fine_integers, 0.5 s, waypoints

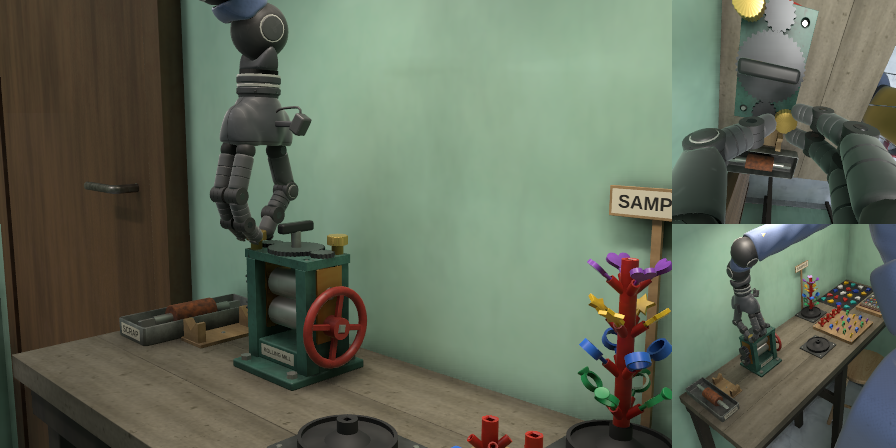R 665 53 1014, -5 -1 -100, -95 -31 5, 12, tips 0 -20 175, 15 17 177, -15 13 177. Camera 226 -844 1172, 53 83 -15, 84 -54 -1
66529,5291,101428,25172,-18170,-535,1216,0,-1957,17479,1517,1731,17732,-1517,1287,17675

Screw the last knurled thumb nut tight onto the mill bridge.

66771,5006,101527,21716,-22379,-599,48,0,851,16001,1517,-833,16548,-1517,-854,16629
